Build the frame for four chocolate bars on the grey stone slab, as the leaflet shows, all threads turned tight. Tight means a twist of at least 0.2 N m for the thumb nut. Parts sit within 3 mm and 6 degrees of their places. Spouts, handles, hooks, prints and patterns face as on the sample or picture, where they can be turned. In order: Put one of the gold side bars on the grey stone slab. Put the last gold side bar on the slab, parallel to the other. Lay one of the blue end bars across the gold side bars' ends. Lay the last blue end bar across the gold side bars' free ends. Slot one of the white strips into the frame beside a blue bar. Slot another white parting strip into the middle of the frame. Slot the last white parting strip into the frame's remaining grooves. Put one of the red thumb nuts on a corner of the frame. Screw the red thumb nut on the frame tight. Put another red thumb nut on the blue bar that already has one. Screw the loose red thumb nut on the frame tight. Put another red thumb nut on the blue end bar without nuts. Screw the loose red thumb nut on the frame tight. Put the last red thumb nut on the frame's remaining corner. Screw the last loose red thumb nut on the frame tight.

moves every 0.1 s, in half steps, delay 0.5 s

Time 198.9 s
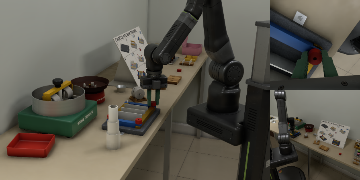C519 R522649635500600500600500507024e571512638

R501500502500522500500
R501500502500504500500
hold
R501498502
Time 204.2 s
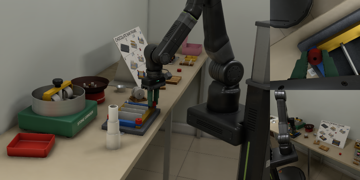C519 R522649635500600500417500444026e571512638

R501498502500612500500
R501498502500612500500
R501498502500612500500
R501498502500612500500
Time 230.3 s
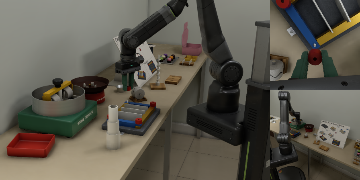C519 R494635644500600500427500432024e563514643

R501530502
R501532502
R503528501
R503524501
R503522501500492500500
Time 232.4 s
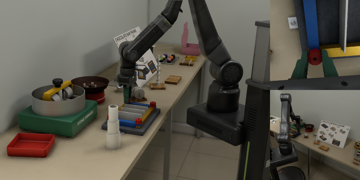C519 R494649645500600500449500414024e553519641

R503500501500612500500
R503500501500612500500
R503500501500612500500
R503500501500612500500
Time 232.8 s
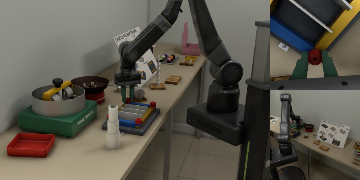C519 R494649645500600500402500481024e553519641

R503500501500612500500
R503500501500612500500
R503500501500612500500
R503500501500612500500
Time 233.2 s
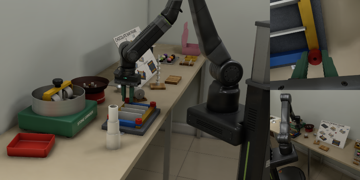C519 R494649645500600500420500560024e553519641

R503500501500612500500
R503500501500612500500
R503500501500612500500
R503500501500612500500
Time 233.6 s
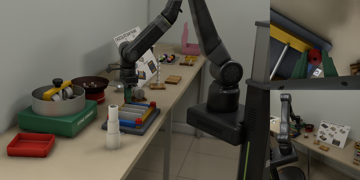C519 R494649645500600500491500600024e553519641

R503500501500612500500
R503500501500612500500
R503500501500612500500
R503500501500612500500
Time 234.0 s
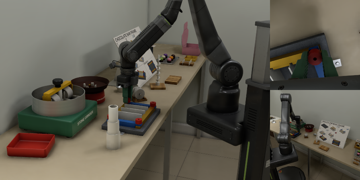C519 R494649645500600500568500573024e553519641

R503498501500612500500
R503498501498612501500
R503498501498612501500
R503498501500604500510
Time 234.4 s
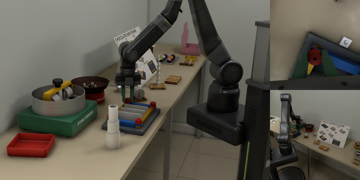C519 R494649645500600500600500498024e553519641

R503498501500564500500
R502498499500522500500
R503498501500504500500
R500498500500492500500
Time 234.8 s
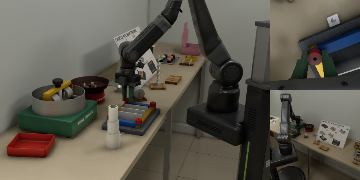C519 R494649645500600500566500425024e553519641

R500500500500454500500
R500500500498412501500
R501498502498392501500
R501498502500388500500
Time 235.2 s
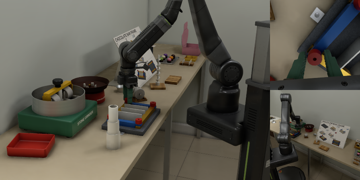C519 R494649644500600500541500409034e553519641

R503500501500388500500
R503500501500388500500
R501498502500388500500
R500498500500388500500
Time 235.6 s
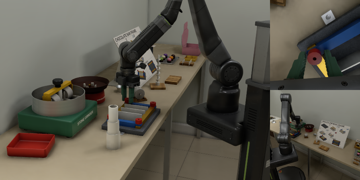C519 R494649645500600500583500444034e553519641

R503498501500388500500
R503500501500388500500
R501500502498388501500
R500500500498388501500
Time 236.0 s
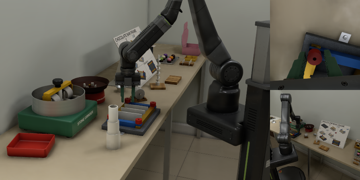C519 R494649645500600500597500524034e553519641

R501498502500388500500
R503498501501388502500
R503498501501390502500
R503498501500390500500
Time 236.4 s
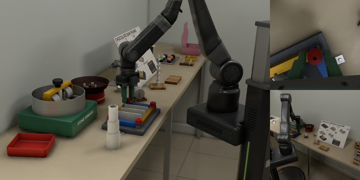C519 R494649645500600500547500588034e553519641

R500500500500388500500
R500500500500388500500
R501498502500388500500
R501498502500388500500
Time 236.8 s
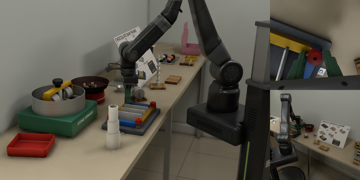C519 R494649645500600500466500594034e553519641

R503498501500388500500
R503500501501388502500
R503500501499388503500
R501498502500388500500
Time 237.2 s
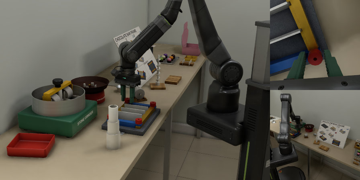C519 R494649644500600500407500538034e553519641

R501498502500388500500
R500500500500388500500
R502500499500390500500
R503498501500396500500
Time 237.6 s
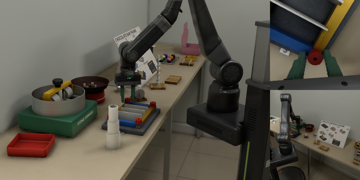C519 R494649644500600500410500456034e553519641

R503498501500434500500
hold
hold
R501500502498500501466
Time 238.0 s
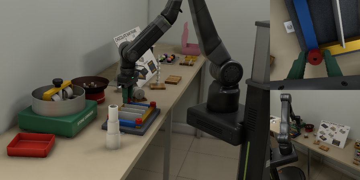C519 R494649644500600500472500404034e553519641

hold
R501498502
hold
hold
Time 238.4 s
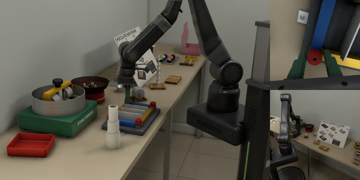C519 R494649644500600500501500400034e553519641

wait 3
R500496500
hold
hold
R500496500500546500500
R500496500500594500500
R500496500500612500500
R500496500500612500500
R500496500500612500500
